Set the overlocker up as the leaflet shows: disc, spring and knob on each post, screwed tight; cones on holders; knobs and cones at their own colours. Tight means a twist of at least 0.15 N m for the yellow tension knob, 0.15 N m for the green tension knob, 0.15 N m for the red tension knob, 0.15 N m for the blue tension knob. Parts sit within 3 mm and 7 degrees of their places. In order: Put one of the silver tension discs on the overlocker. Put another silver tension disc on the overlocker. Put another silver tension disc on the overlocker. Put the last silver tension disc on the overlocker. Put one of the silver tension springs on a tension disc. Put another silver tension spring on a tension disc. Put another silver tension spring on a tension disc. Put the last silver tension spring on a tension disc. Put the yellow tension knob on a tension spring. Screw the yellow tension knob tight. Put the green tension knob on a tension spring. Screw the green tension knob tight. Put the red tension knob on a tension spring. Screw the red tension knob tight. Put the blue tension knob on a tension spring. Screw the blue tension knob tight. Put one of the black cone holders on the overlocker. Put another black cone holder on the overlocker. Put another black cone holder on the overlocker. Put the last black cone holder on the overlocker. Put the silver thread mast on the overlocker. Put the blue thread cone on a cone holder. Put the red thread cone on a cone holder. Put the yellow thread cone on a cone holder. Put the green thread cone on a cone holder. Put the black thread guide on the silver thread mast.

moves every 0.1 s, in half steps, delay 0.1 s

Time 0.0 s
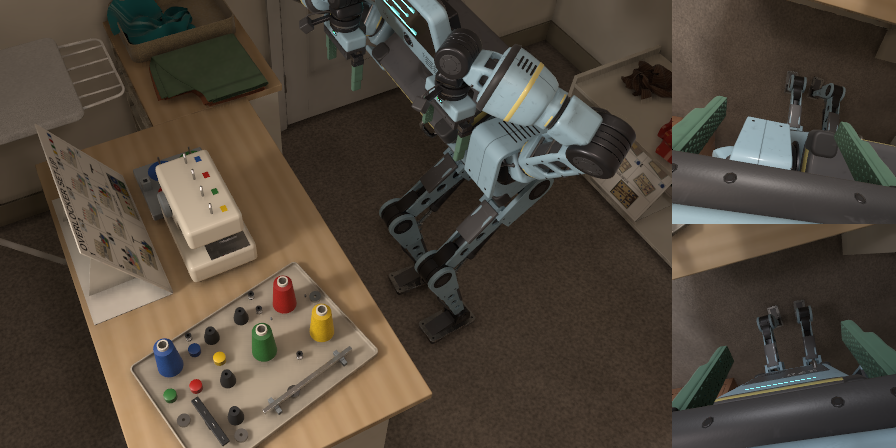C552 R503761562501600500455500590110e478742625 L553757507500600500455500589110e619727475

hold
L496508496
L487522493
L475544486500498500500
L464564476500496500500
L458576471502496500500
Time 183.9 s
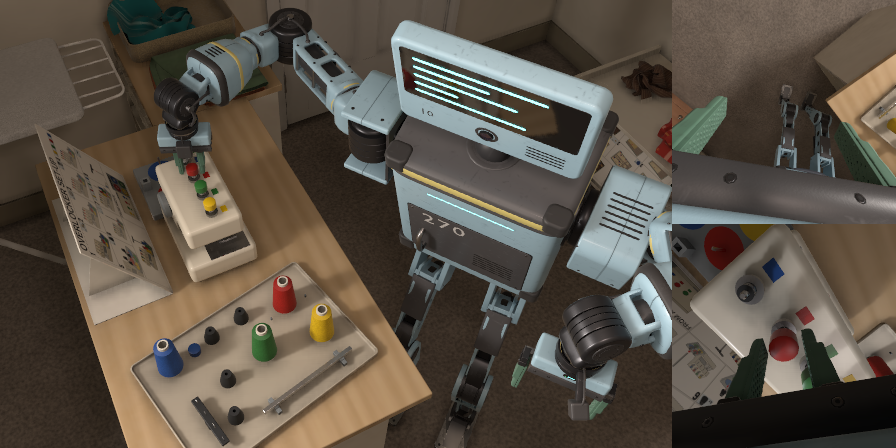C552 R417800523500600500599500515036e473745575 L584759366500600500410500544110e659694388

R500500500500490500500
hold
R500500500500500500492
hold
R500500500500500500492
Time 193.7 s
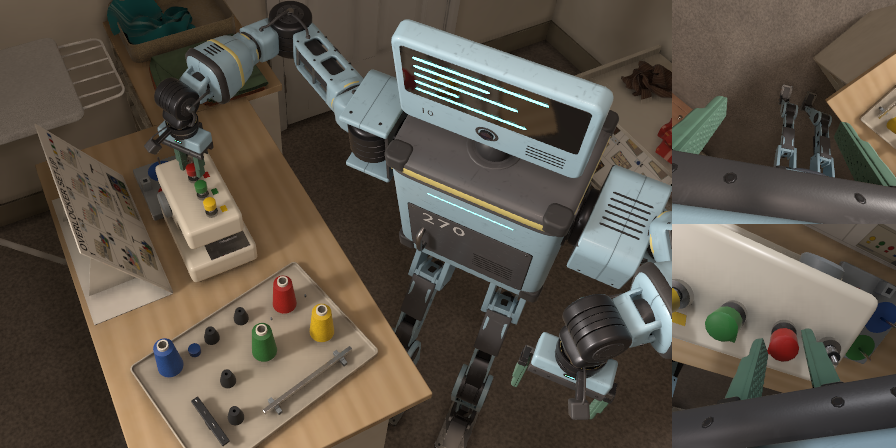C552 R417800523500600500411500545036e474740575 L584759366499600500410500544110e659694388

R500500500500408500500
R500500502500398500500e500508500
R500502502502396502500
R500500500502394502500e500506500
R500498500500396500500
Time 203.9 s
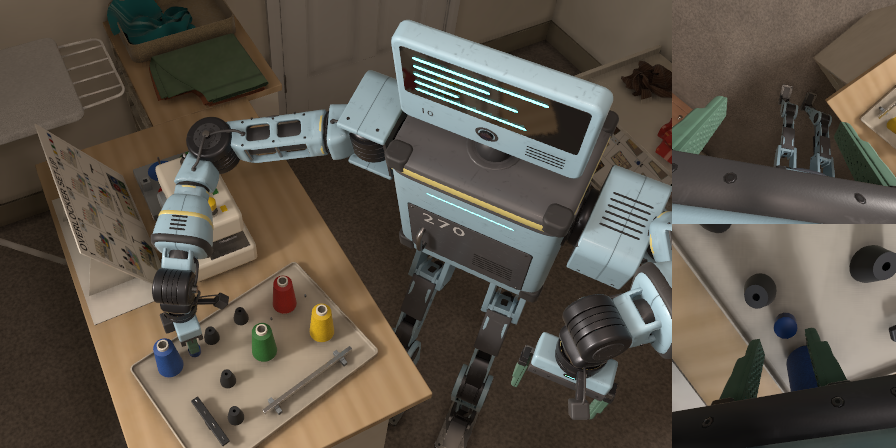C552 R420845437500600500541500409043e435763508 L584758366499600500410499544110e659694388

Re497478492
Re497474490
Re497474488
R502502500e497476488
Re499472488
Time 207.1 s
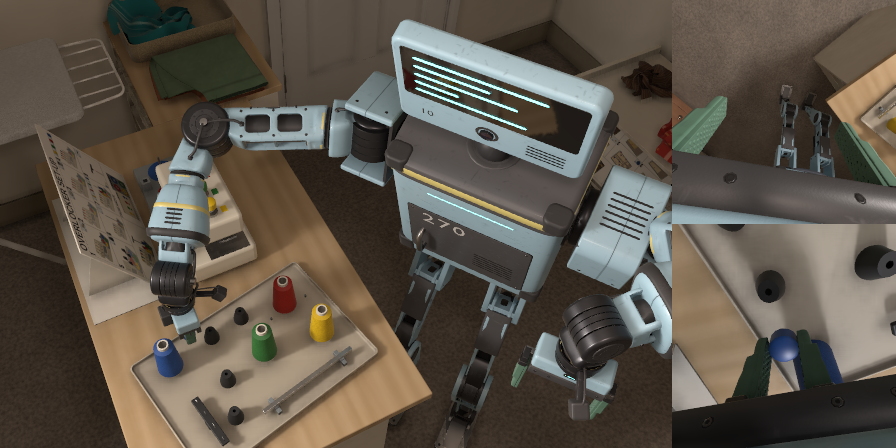C552 R419838440499600499543500410027e434750508 L584759366499600500410499544110e659694388

R472410584502492498500
R472416592502490500500
R475424600500490500500
R477428604500490500500
R481434609502490500500
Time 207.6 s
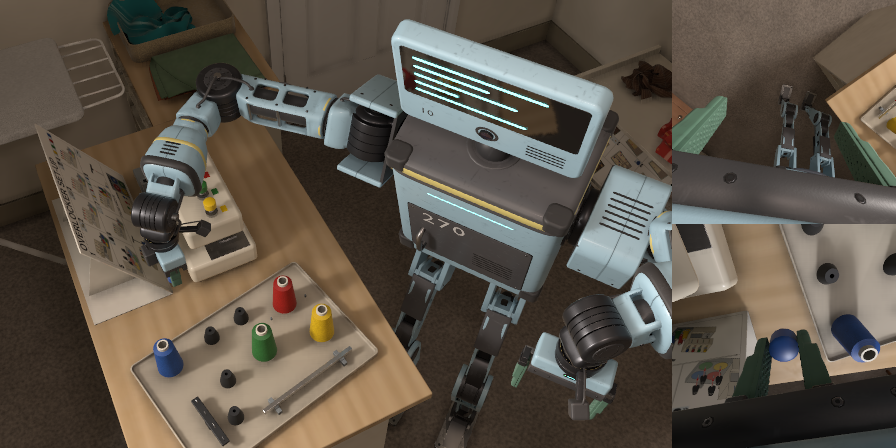C552 R412814463500600499550499413027e440749534 L584759366499600500410499544110e659694388

R483438611502490500500e543532575
R486444615502492500500e545540569
R490448617502492500500e546540563
R494454621502490500500e548526561
R498458622502490498500e552502561 Le498498500
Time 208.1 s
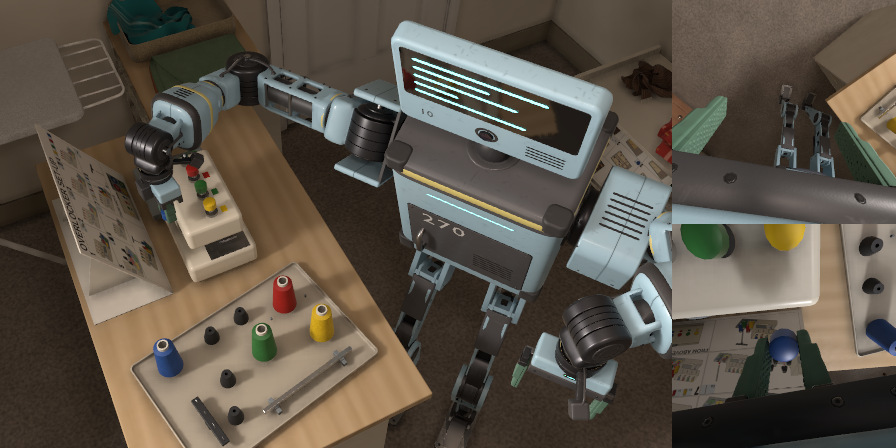C552 R408798492499600499557500418027e451758555 L584759366499600500410499544110e659694388

R502466624502490498500e556482560
R506474626502490500500e564466564
R510488620502492500500e572456563
R511504607500492500500e566452552
R509526574e550464535
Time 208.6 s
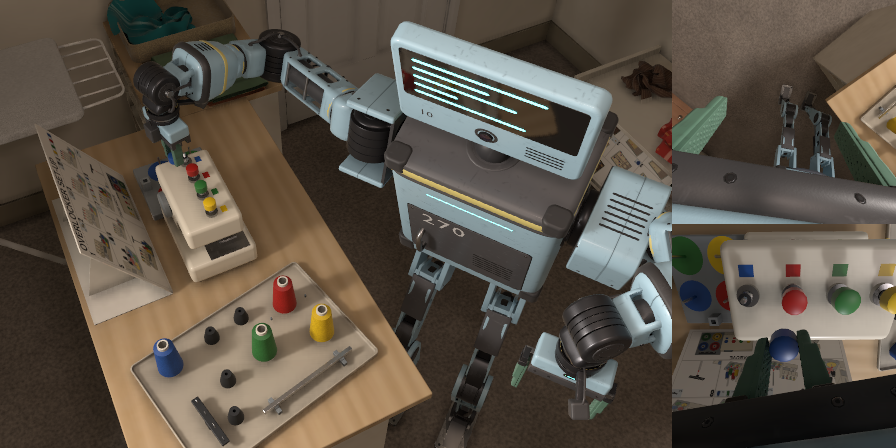C552 R409790525500600499564500423027e468753572 L584758366499600500410499544110e659694388

R507536540e531482520
R503528514502498500500
hold
hold
hold
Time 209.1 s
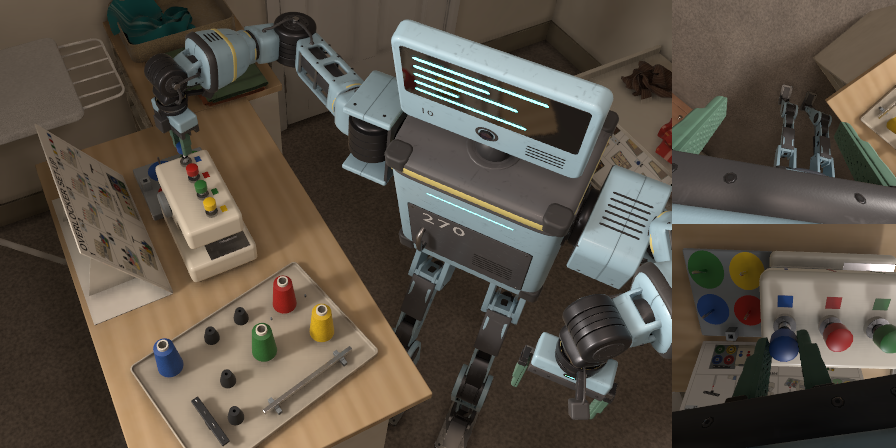C552 R410795536500600500567500426027e475748577 L584759366499600500410500544110e659694388

R500506500
R500512498
R500512500
R500510500
R500510500
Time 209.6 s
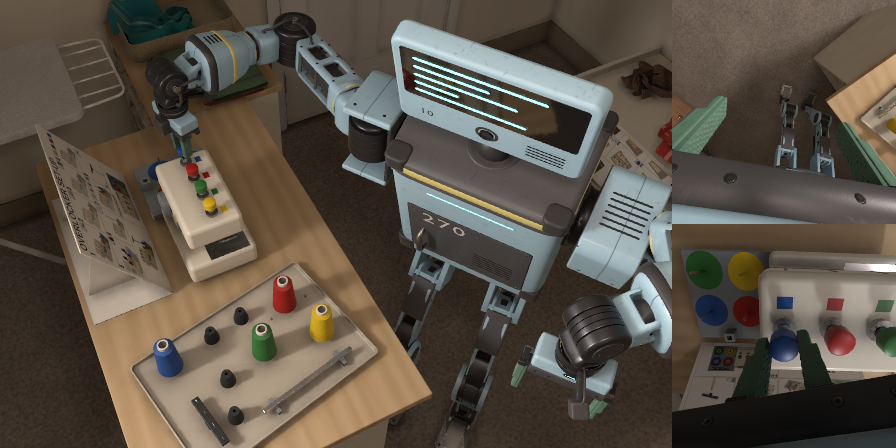C552 R410798536500600500567500425027e475748577 L584759366499600500410500544110e659694388

R500508500
R500504500
R500502500
hold
hold
R500504500
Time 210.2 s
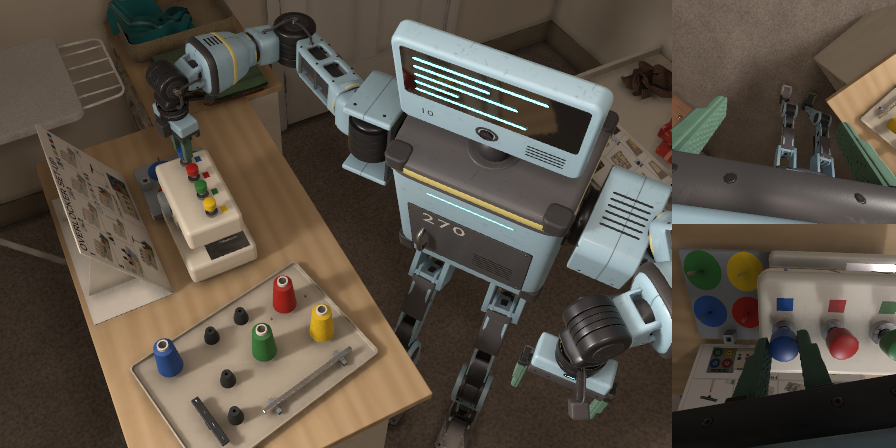C552 R410799536500600500567500425027e475748577 L584759366499600500410500544110e659694388

R500506500500506500500
R500504500500542500500e502504502
R500502500500578500500
R500502500500596500500e500502500
R500502500500600500500
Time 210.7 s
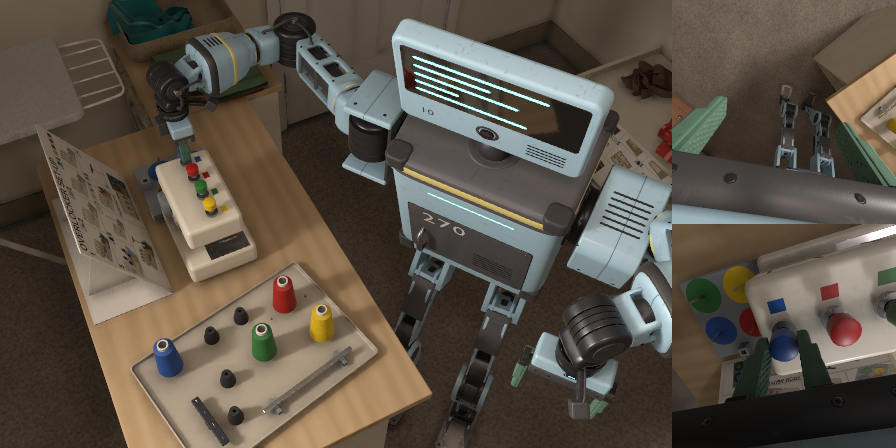C552 R410800536500600500534500406027e475748577 L584758366499600500410499544110e659694388

R500502500498600500500e504500502
R500502500498600500500
R500502500500600500500e500502500
R500502500498600500500
R500502500498600500500e500502500
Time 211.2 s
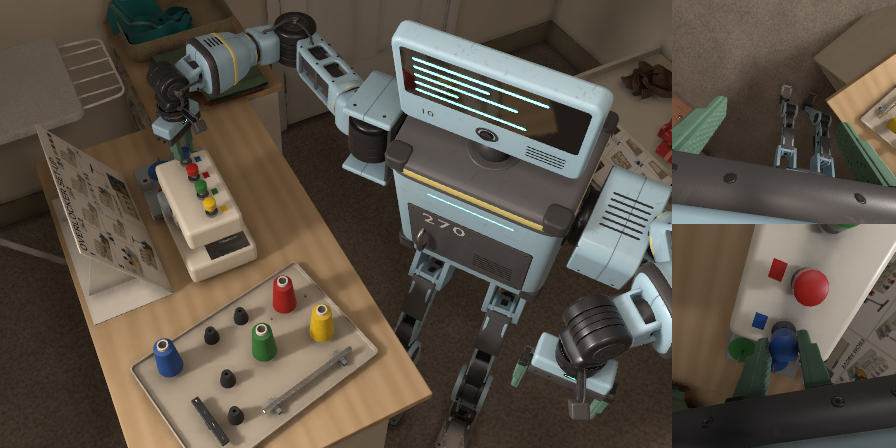C552 R410800536500600500444500417027e476748577 L584759366499600500410499544110e659694388

R500502500498598498500
R500502500498598498500e500500500
R500502500500600500500
R500502500500600500500e500500500
R500502500498600498500
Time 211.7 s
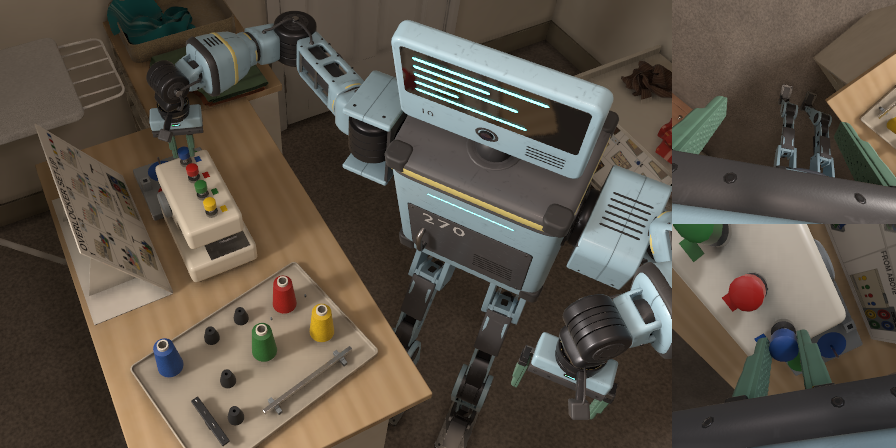C552 R410800536500600500400500494027e476748577 L584759366499600500410499544110e659694388

R500502500498600498500e500502500
R500502500500592500500
R500502500500558500500
R500502500500522498500
hold
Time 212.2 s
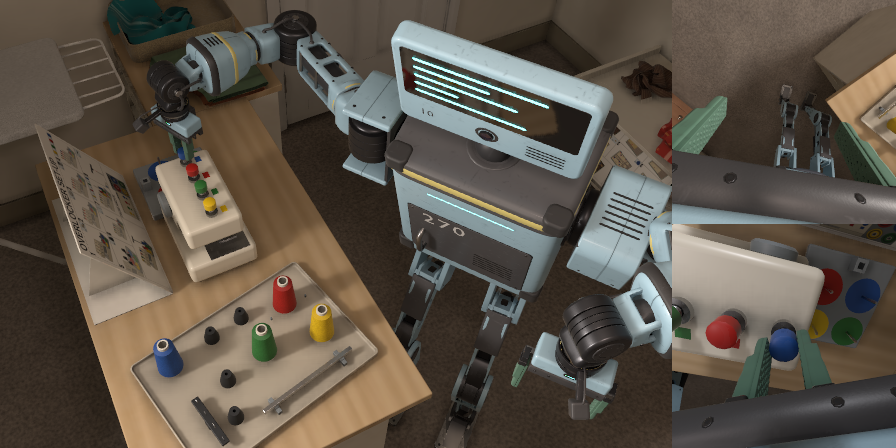C552 R410800536500600500421500562027e476747577 L584759366499600500410500544110e659694388

hold
R500502500500500500514
R500502500498500500509
hold
hold
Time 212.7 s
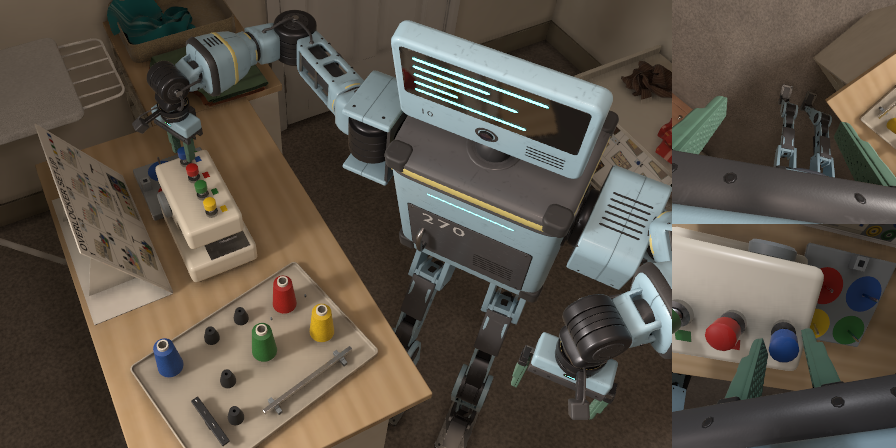C552 R410800536500600500422500562036e476747577 L584759366499600500410500544110e659694388

R500498500500492500500
R500498500502454500500e496506498
R500500500502412500500
R500500500500392500500e500504500
R500500500500390500500
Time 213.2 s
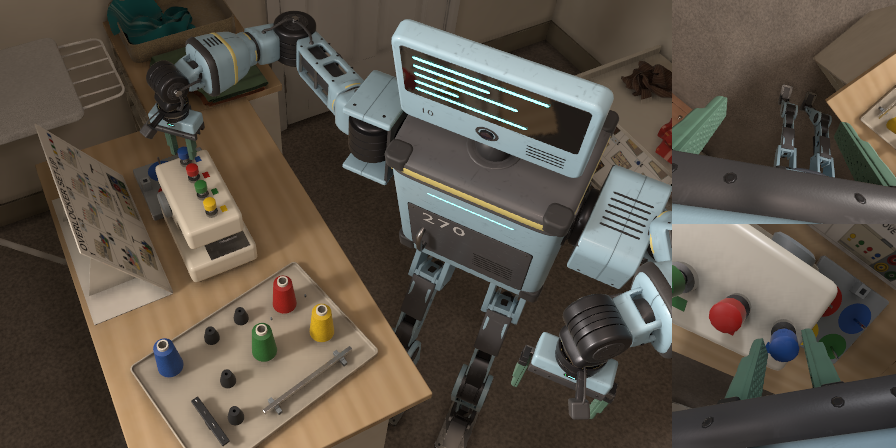C552 R410800536500600500403500523036e476748577 L584758366499600500410499544110e659694388

R500500500500390502500e500504500
R500500500500390502500
R500500500502388500500e500504500
R500500500502390500500
R500500500500390502500e500504500
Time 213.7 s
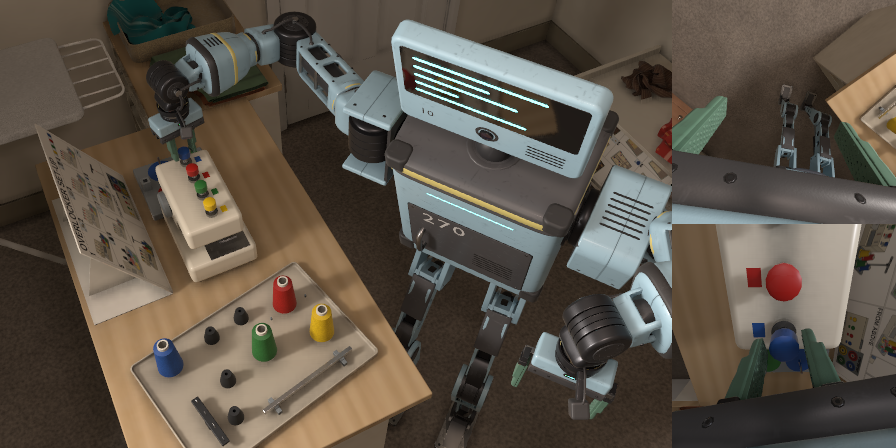C552 R410800536500600500430500429036e476748577 L584759366500600500410500544110e659694388

R500500500500388502500
R500500500500388500500e500502500
R500500500500390500500
R500500500500390500500e500504500
R500498500500390502500
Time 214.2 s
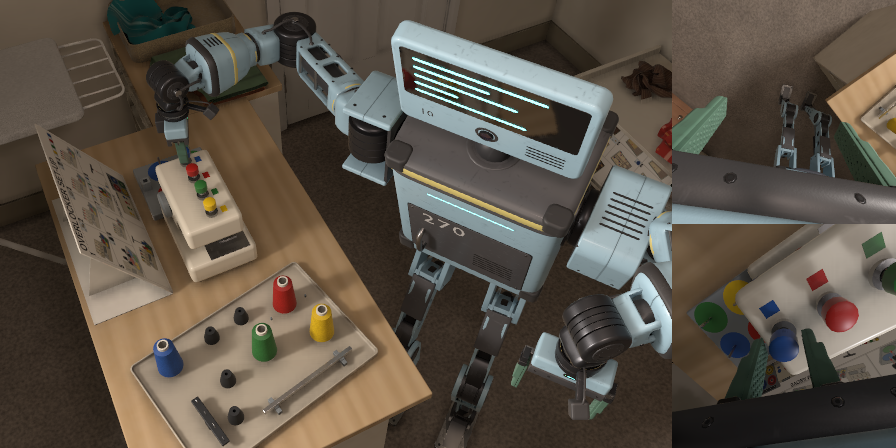C552 R410800536500600500524500403036e476748577 L584759366500600500410500544110e659694388

R500500500500388502500e500504500
R500500500500388502500
R500500500500390500500e500504500
R500500500502390500500
R500500500502388502500e500502500
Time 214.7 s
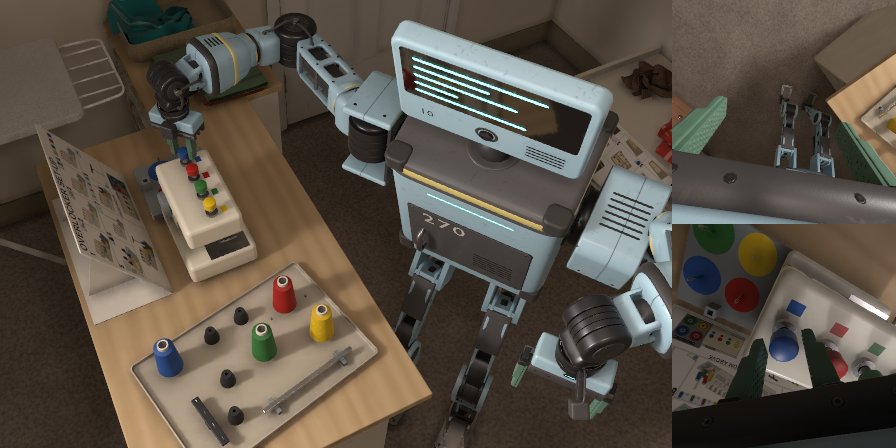C552 R410800536500600499596500471036e476749577 L584759366499600500410500544110e659694388

R500500500500388502500
R500500500500390500500e500504500
R500500500502390500500
R500500500500390500500e500502500
R500500500500388500500
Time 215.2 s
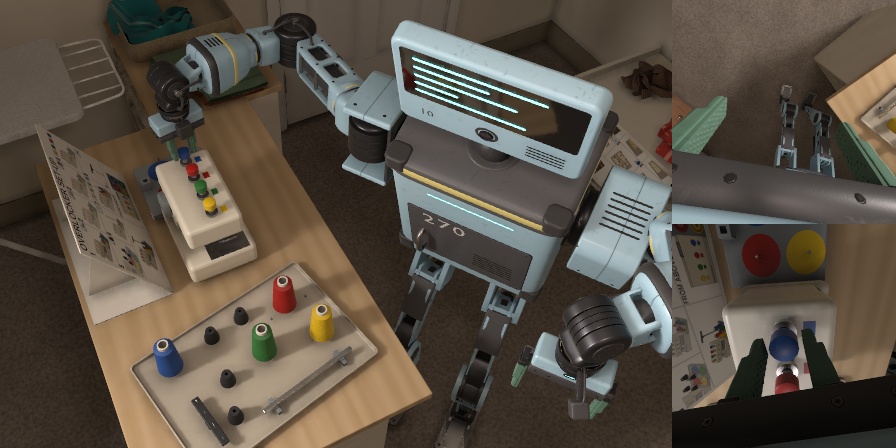C552 R410800536500600500574500567036e476749577 L584759366499600500410500544110e659694388

R500500500500388500500e500504500
R500498500502390502500
R500498500500390502500e500504500
R500500500500396500500
R500502500500434500500
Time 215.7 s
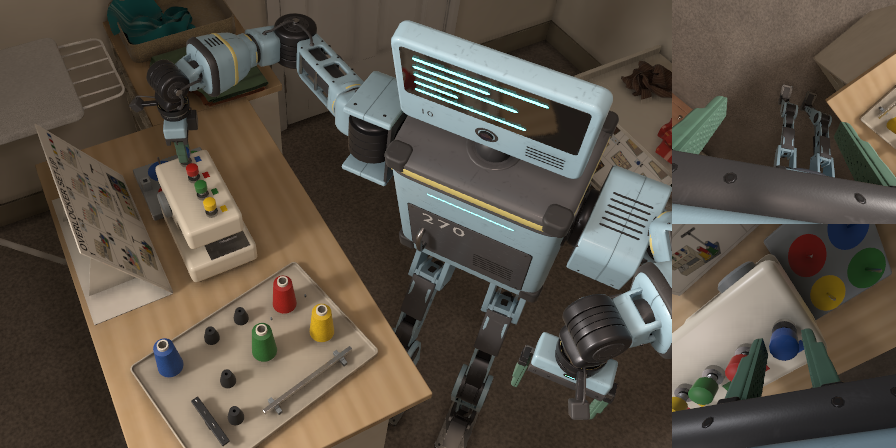C552 R410799536500600499481501598036e476749577 L584759366499600500410499544110e659694388

R500500500
hold
R500500500502500500492
hold
R500500500500500500492
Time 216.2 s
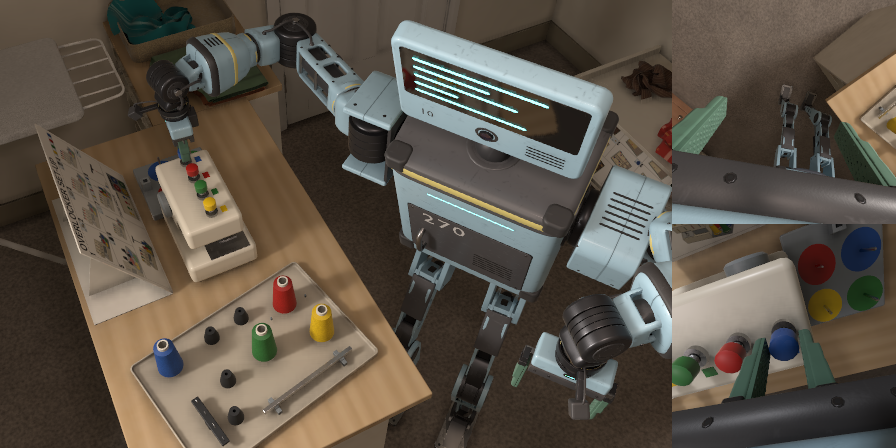C552 R410800536500600500462500593028e475749577 L584759366499600500410500544110e659694388

hold
R500500500500508500492
R500500500500546500500e500506500
R500500500498588500500
R500500500498608500500e500502500
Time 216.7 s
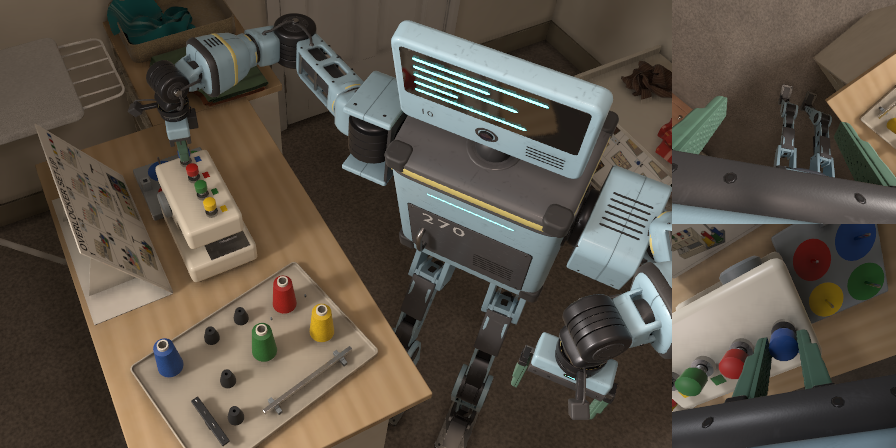C552 R410800536500600500484500599027e476749577 L584759366499600500410500544110e659694388

R500500500498610500500
R500500500498610500500e500502500
R500500500498610500500
R500500500498612500500e500504500
R500500500498612500500
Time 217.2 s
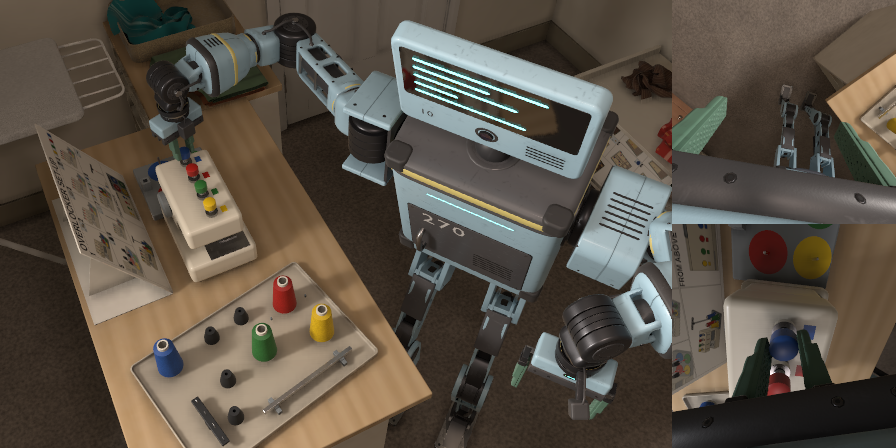C552 R410800536500600501576500565027e476749577 L584759366499600500410500544110e659694388

R500500500498610500500e500502500
R500500500498610500500
R500500500498610500500e502502502
R500500500498612500500
R500500500498612500500e500502500
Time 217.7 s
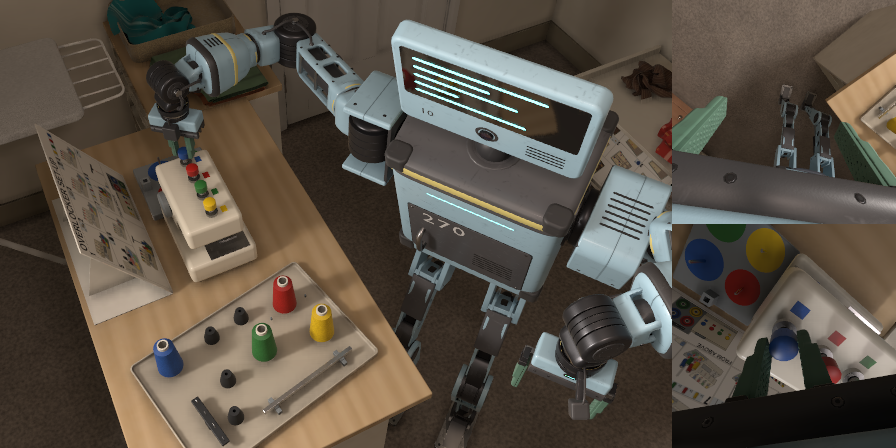C552 R410800536500600500595500468027e476749577 L584758366499600500410499544110e659694388

R500500500500610498500
R500500500500610498500e500502500
R500500500498610498500
R500500500498612500500e500500500
R500500500498612500500
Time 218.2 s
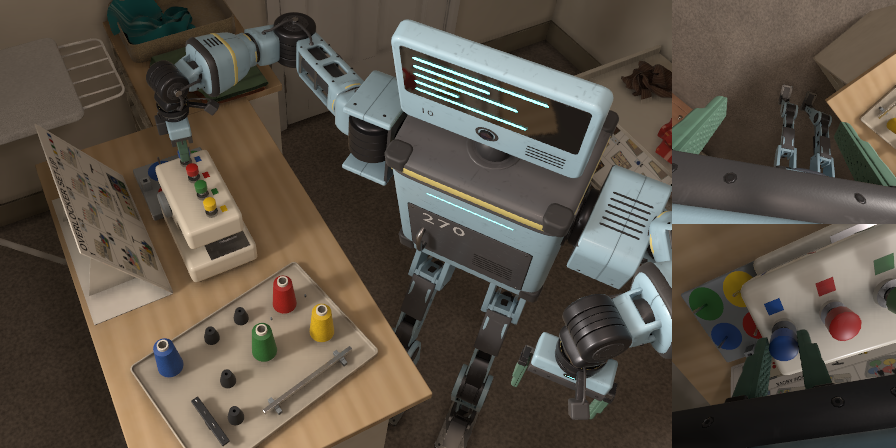C552 R410800536500600500522500402027e476748577 L584759366499600500410500544110e659694388

R500500500498610500500e500502500
R500500500498610500500
R500500500498612500500e500502500
R500500500498612500500
R500500500498610500500e500502500
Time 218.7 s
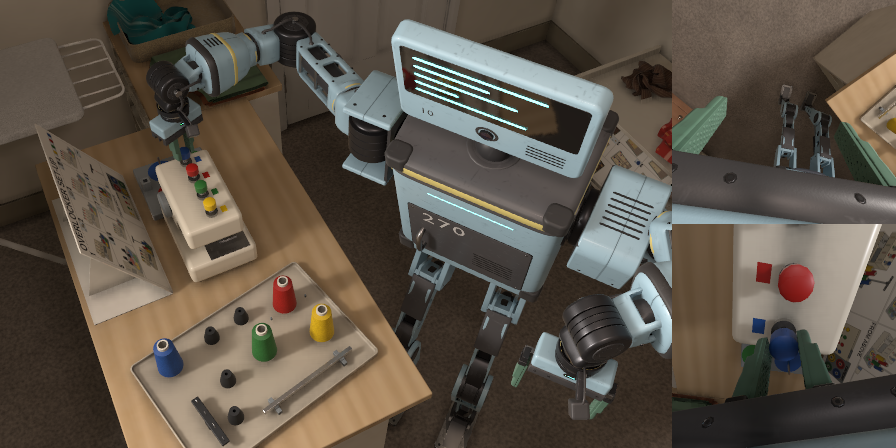C552 R410800536500600501427500431027e476748577 L584759366499600500410500544110e659694388

R500500500498610500500
R500500500498610500500e500500500
R500500500498610500500
R500500500498612500500e500502500
R500500500498604500500
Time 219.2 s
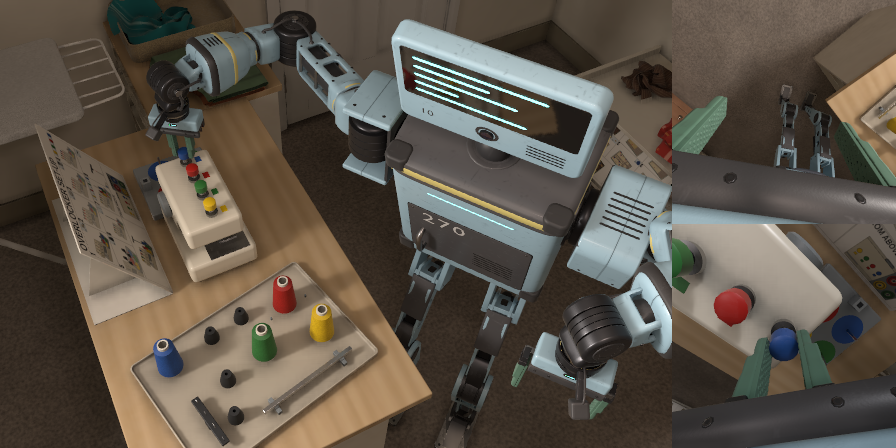C552 R410800536500600500404500526027e476747577 L584759366499600500410499544110e659694388

R500500500498564500500
R500500500500524500500
hold
hold
R500500500500500498515
R500500500500500498509
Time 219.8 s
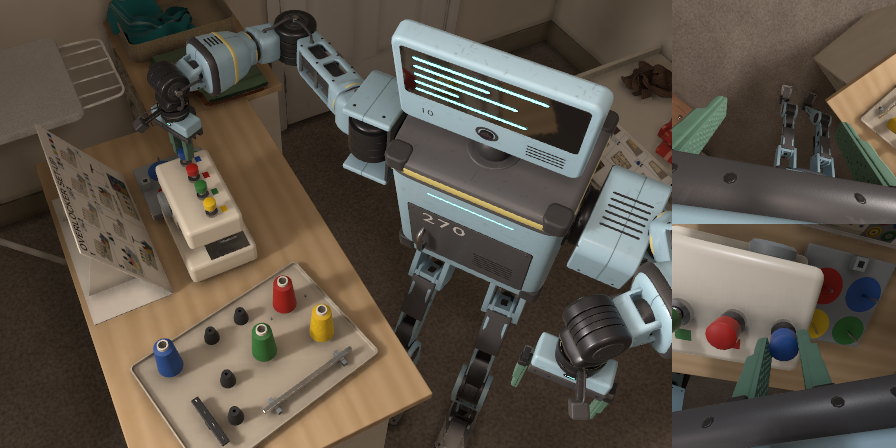C552 R410800536499600500421499562027e476747577 L584759366499600500410500544110e659694388

hold
hold
hold
hold
R500500500500492500500
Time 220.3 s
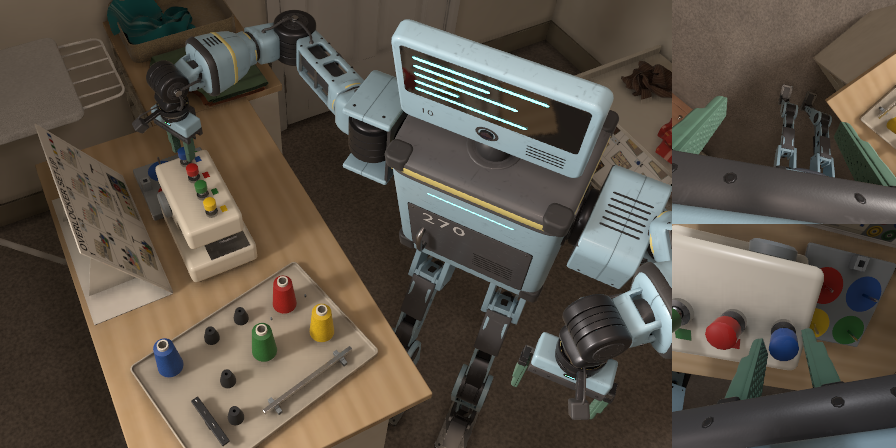C552 R410800536500600500421500562036e476747577 L584759366499600500410500544110e659694388

R500500500500454500500e500506500
R500500500500414500500
R500500500500394502500e500504500
R500500500500388502500
R500500500500388500500e500504500
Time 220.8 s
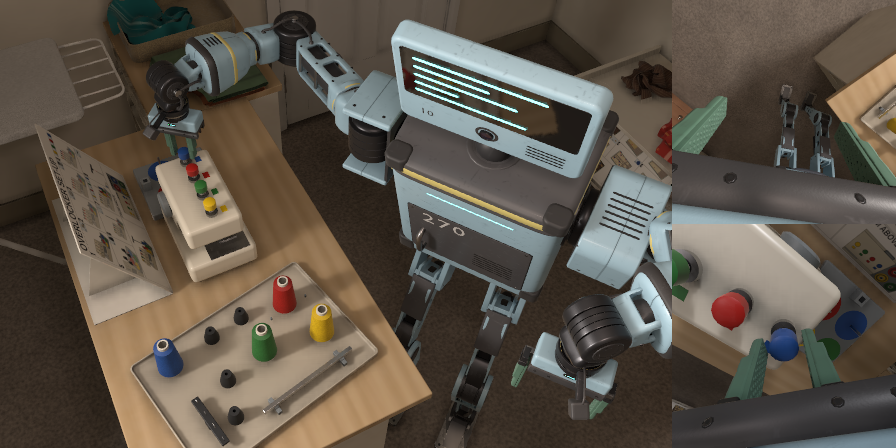C552 R410800536500600500401500513036e476748577 L584759366499600500410500544110e659694388

R500500500502390500500
R500500500500390502500e500504500
R500500500500390502500
R500500500500390500500e500504500
R500500500502390500500
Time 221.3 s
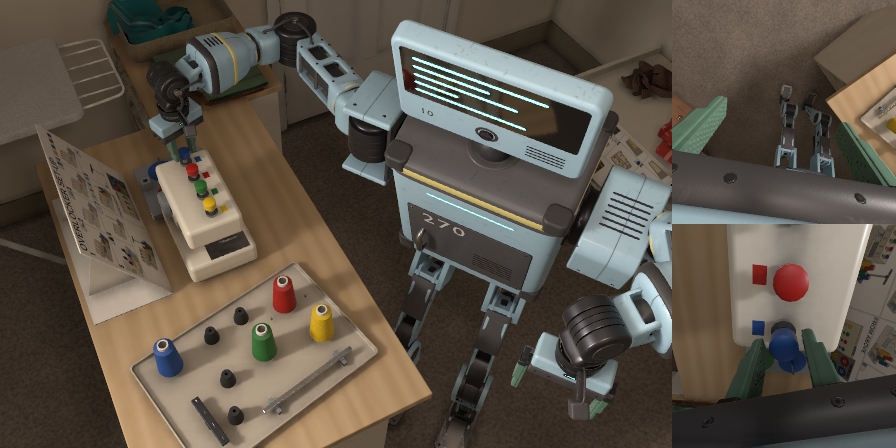C552 R410800536500600500437500422036e476748577 L584759366499600500410500544110e659694388

R500500500500388502500e500504500
R500500500500388502500
R500500500500390500500e500504500
R500500500500390500500
R500500500500390502500e500504500
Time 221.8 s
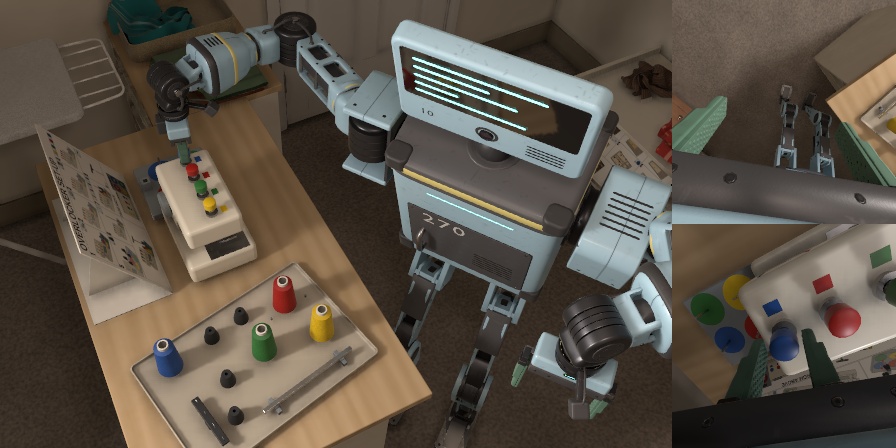C552 R410800536500600500535500406036e476748577 L584759366499600500410499544110e659694388

R500500500500390502500
R500500500500390500500e500504500
R500500500502390500500
R500500500500388502500e500504500
R500500500500388502500
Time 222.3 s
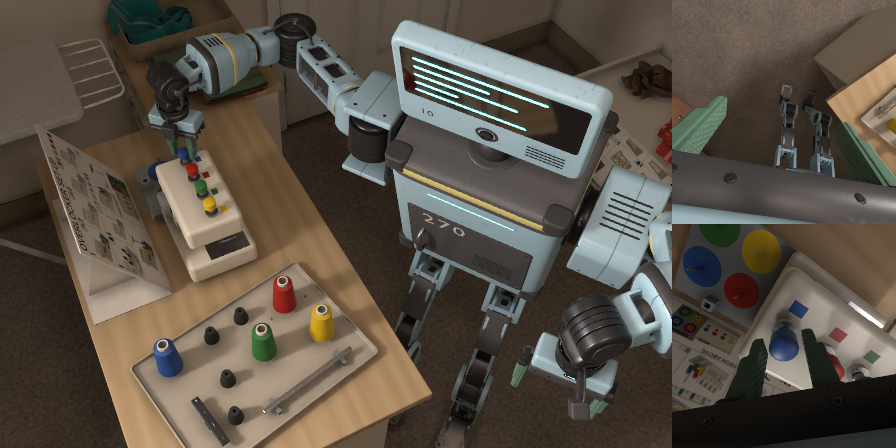C552 R410800536500600500598500481036e476749577 L584759366500600500410500544110e659694388

R500500500500390500500e500502500
R500500500502390500500
R500500500502390500500e500504500
R500500500500388502500
R500500500500388500500e500504500
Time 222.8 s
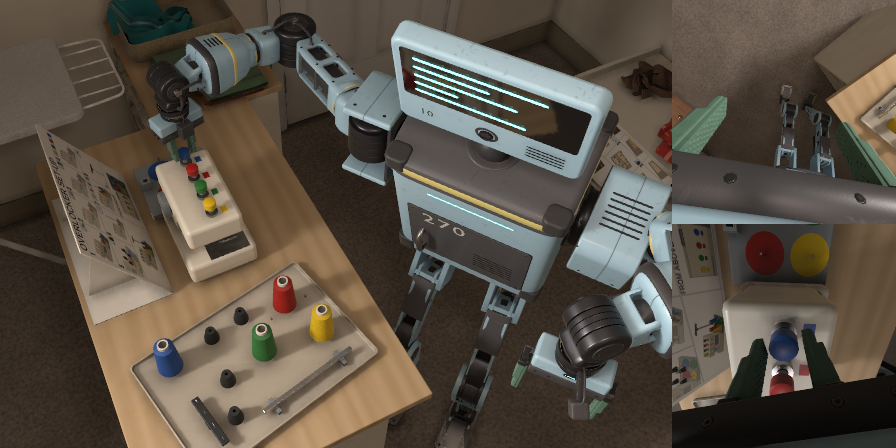C552 R410800536500600500567500574036e476749577 L584759366499600500410500544110e659694388

R500500502502390500500
R500500500500390500500e500502500
R500500500500398500500
R500500500500436500500
R500500500500476500500
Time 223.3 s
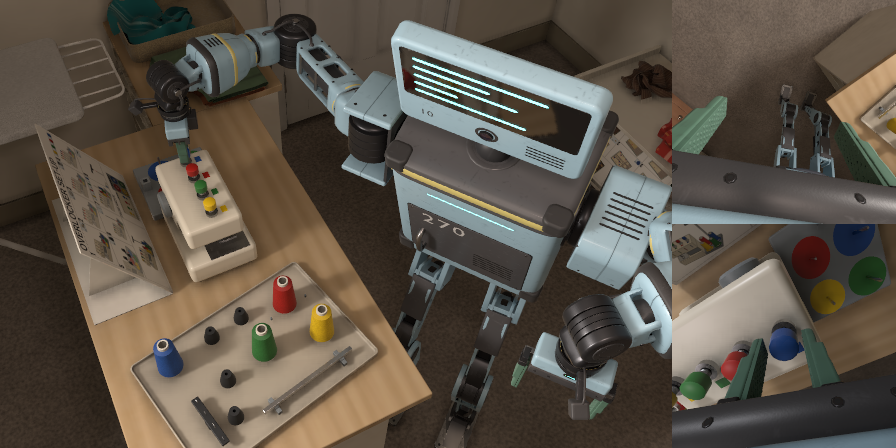C552 R410800536500600500473500596036e476749577 L584759366499600500410500544110e659694388

hold
R500500500500500500492
hold
hold
R500500500500500500492
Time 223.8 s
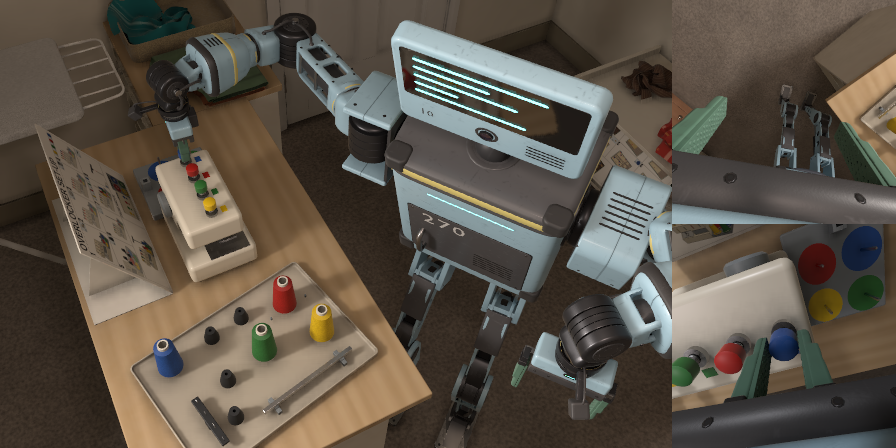C552 R410800536500600500463500593028e476749577 L584759366499600500410500544110e659694388

hold
hold
R500500500500508500500
R500500500500546500492e500506500
R500500500500586500500
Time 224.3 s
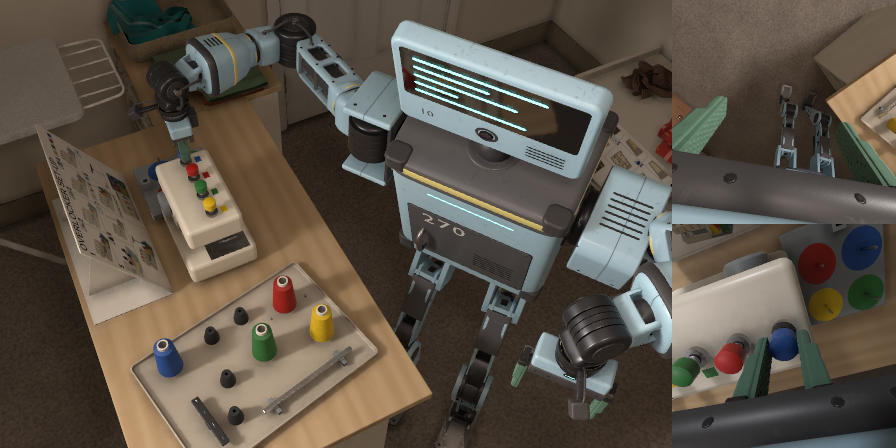C552 R410800536500600500468500595027e476749577 L584759366499600500410500544110e659694388

R500502500500606500500e500502500
R500502500500610500500
R500502500500612500500e500502500
R500502500500612498500
R500502500498610498500e500502500
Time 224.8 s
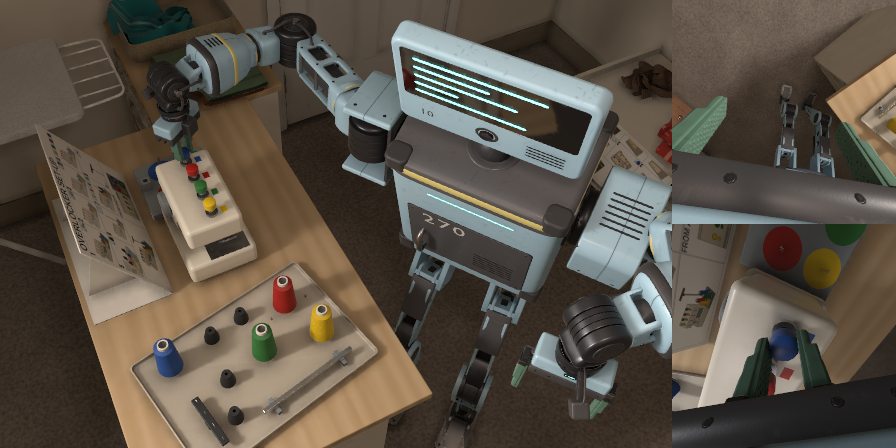C552 R410800536500600500562500579027e476749577 L584759366499600500410500544110e659694388

R500502500498610500500
R500502500500612500500e500502500
R500502500500612500500
R500502500500610500500e500502500
R500502500498610498500
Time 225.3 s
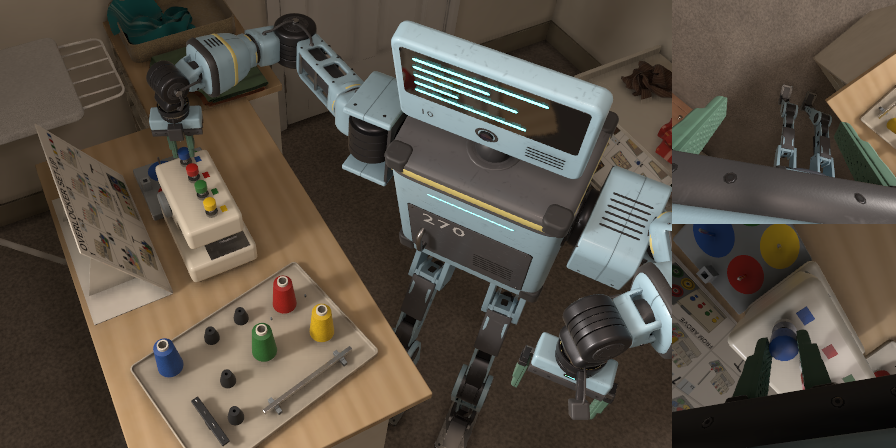C552 R410800536500600500600500498027e476749577 L584759366499600500410500544110e659694388

R500502500498610498500e500502500
R500502500498610498500
R500502500500612498500e502500502
R500502500498612498500
R500502500498610498500e500502500
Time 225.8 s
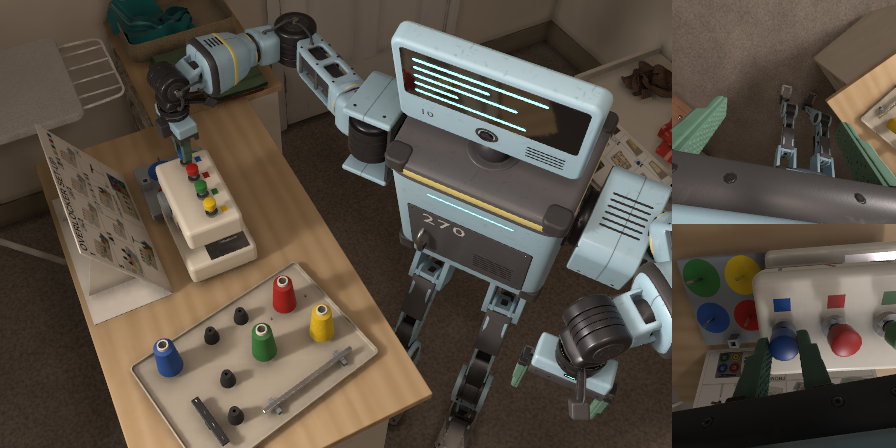C552 R410800536499600500550501413027e476749577 L584759366499600500410499544110e659694388

R500502500498610498500
R500502500498612498500e500502500
R500502500498612500500
R500502500498610500500e502502502
R500502500498610500500
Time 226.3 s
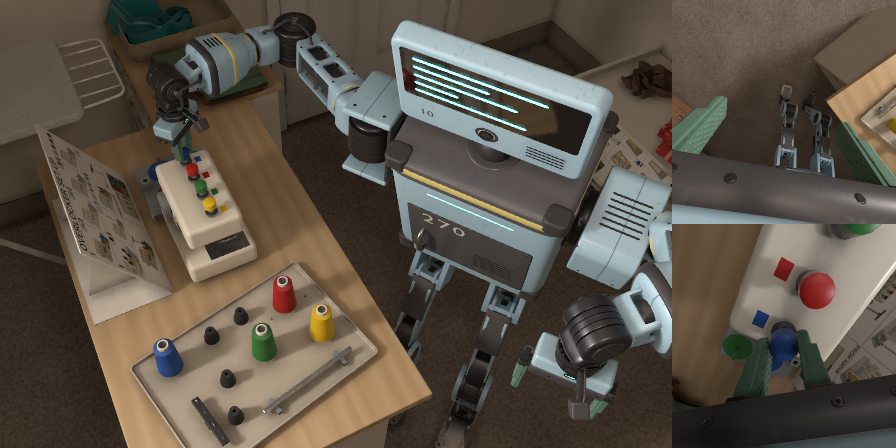C552 R410800536500600500452500412027e475748577 L584758366499600500410500544110e659694388

R500502500498612500500e502502502
R500502500498612500500
R500502500498612500500e500502500
R500502500498610500500
R500502500500610500500e500502500
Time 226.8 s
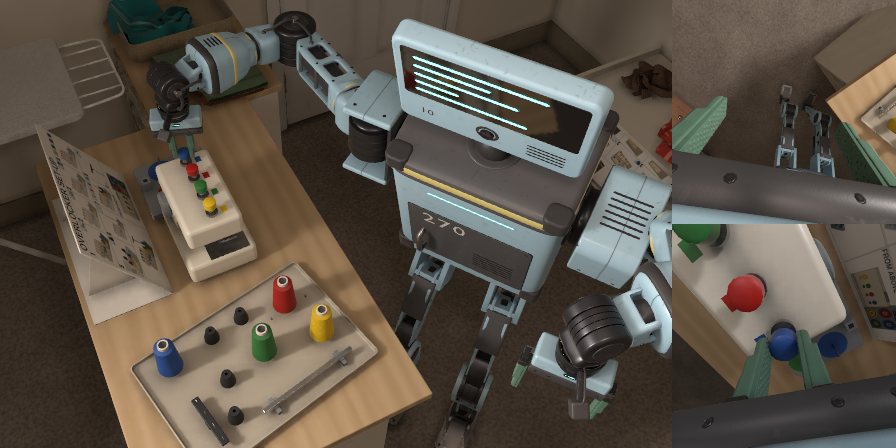C552 R410800536500600500400500507027e476748577 L584759366499600500410500544110e659694388

R500502500500602498500
R500502500500564500500
R500502500500524500500
hold
hold
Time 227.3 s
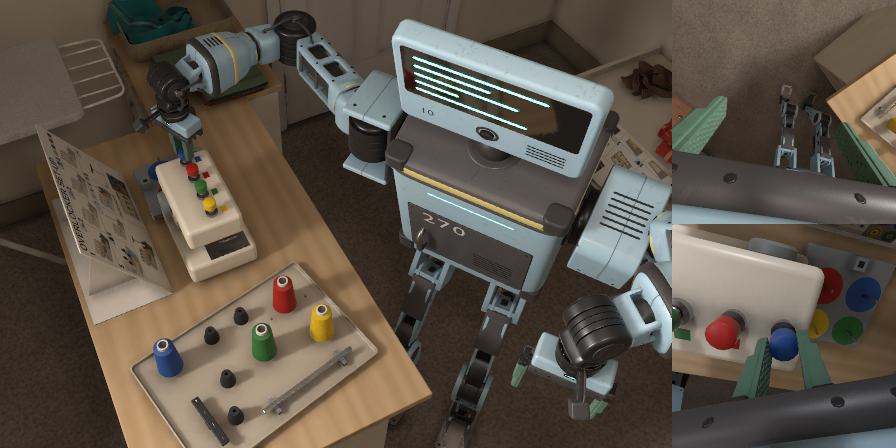C552 R410800536500600500421500562027e476747577 L584759366499600500410500544110e659694388

R500502500498500500515
R500502500498500500509
hold
hold
R500500500500492500500
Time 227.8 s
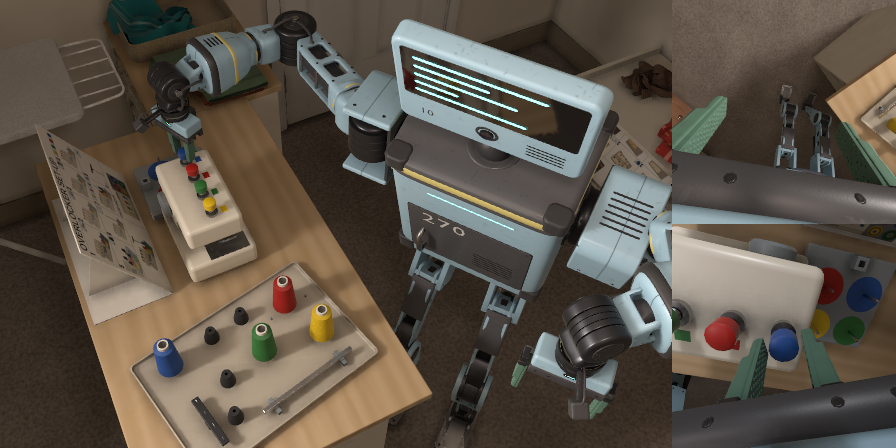C552 R410800536500600500422500562036e476748577 L584759366499600500410500544110e659694388

R500500500502454500500e498504498
R500500500502412500500
R500500498500392500500e500504500
R500498500500390500500
R500500500500390502500e500504500
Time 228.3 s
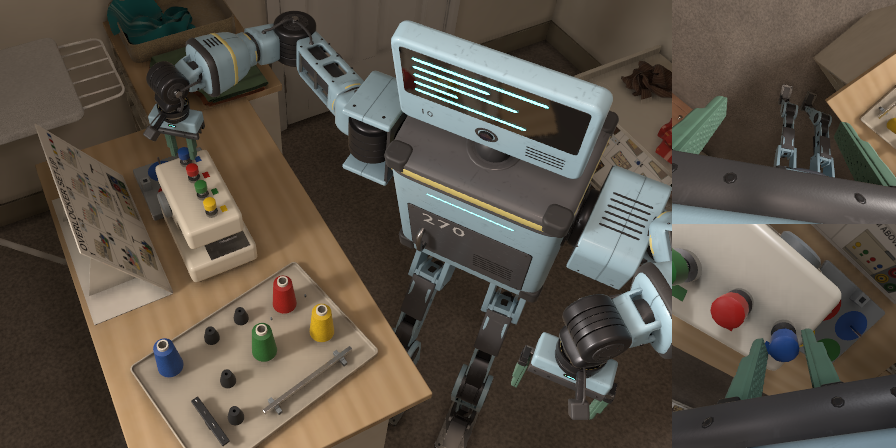C552 R410800536500600500401500513036e476748577 L584758366499600500410499544110e659694388

R500500500500390502500
R500500500502390500500e500504500
R500500500502388500500
R500500500500388500500e500504500
R500500500500390502500
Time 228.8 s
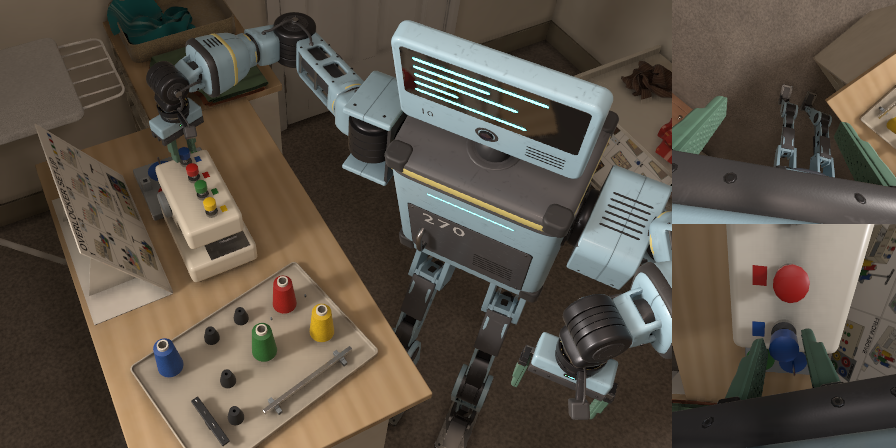C552 R410800536500600500446500416036e475748577 L584759366499600500410500544110e659694388

R500500500500390502500e502504502
R500500500500390500500
R500500500500388500500e500502500
R500500500500390502500
R500500500500390502500e500504500
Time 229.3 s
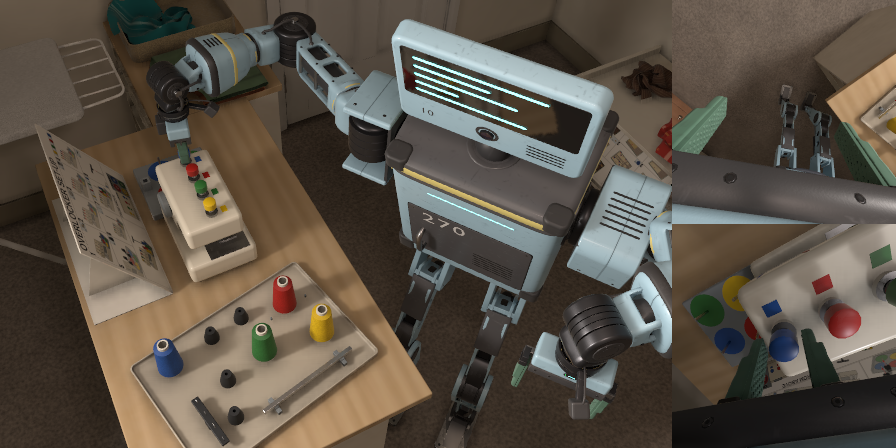C552 R410800536500600500535500406036e476749577 L584759366499600500410500544110e659694388

R500500500502390500500
R500500500502388500500e500504500
R500500500500388500500
R500500500500388500500e500504500
R500500502500390502500
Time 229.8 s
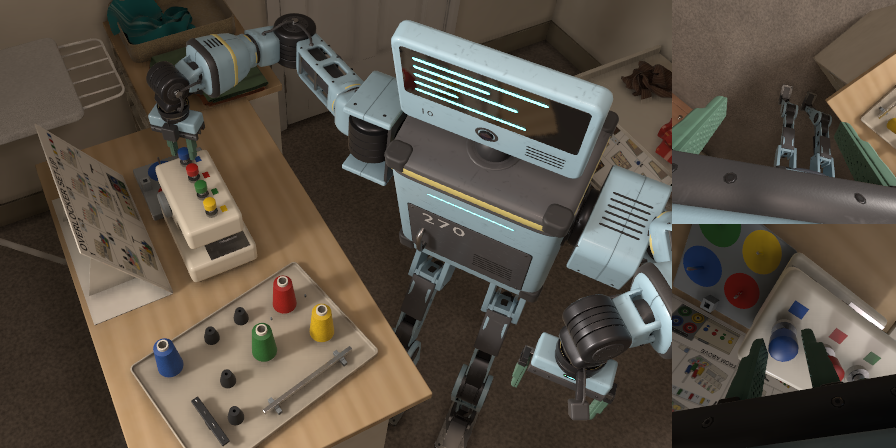C552 R410800536500600500598500482036e476749577 L584759366500600500410500544110e659694388

R500500500500390502500e500502500
R500500500500390500500
R500500498500390500500e498502498
R498500500500390500500
R500500500502390502500e500504500
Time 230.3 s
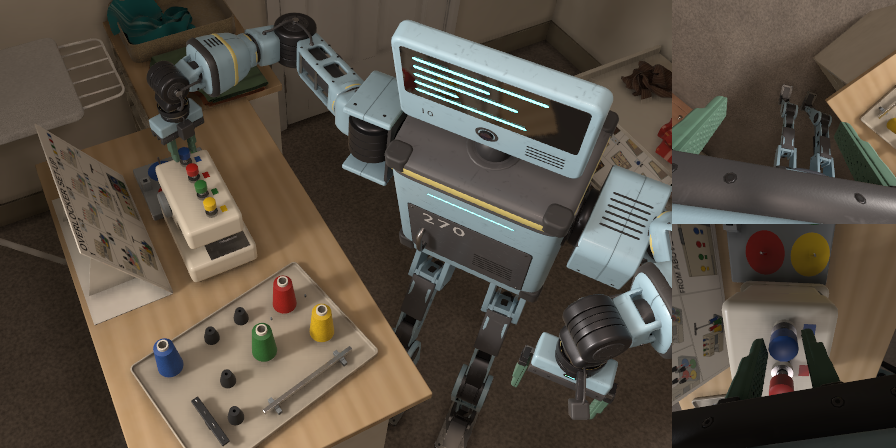C552 R410800536500600500567500575036e476749577 L584759366499600500410500544110e659694388

R500500500502388502500
R500500500500388500500e500502500
R500500500500396500500
R500500500500436500500
R500500502500478500500
